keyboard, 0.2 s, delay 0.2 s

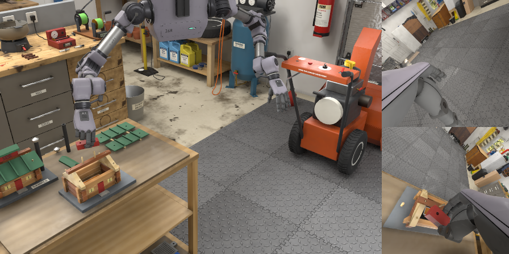R -423 812 1319, -21 98 5, 43 14 -89, 22, tips 14 29 124, 22 66 125, 5 66 125, -12 42 56, -28 40 52. L 441 906 1836, 0 100 0, -35 0 94, 96, tips 15 12 123, 26 -105 124, 5 -106 125, -16 -106 122, -40 -102 103. Base. Camera 1755, 0 49 87, 100 1 0

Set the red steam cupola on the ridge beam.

R> d5 r4 s19 q7 x14
